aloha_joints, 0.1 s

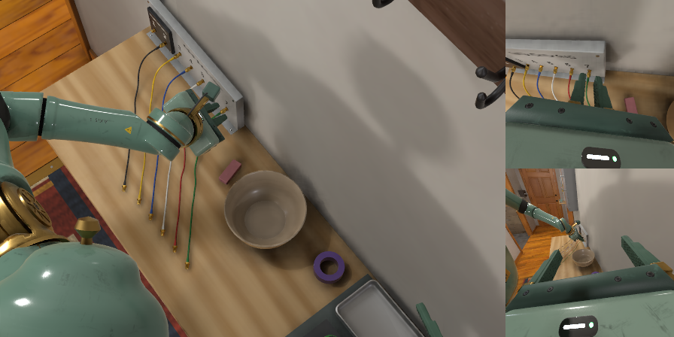R joints 4 20 2 128 -110 82 -84, 377 -107 321, 29 95 -7, 94 -27 21, 110. L joints 17 63 -45 107 25 -64 -111, 464 418 73, 65 25 -71, -1 -94 -33, 16. Torso joints 418. Camera 100 -198 1344, 25 34 -91, 80 -60 -1
[0.290, 1.094, -0.792, 1.868, 0.433, -1.120, -1.942, 0.15, 0.061, 0.349, 0.039, 2.236, -1.923, 1.423, -1.472, 1.00, 0.418]

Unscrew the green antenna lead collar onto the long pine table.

[0.291, 1.063, -0.805, 1.792, 0.392, -1.064, -1.954, 0.11, 0.062, 0.349, 0.039, 2.236, -1.924, 1.423, -1.471, 1.00, 0.418]
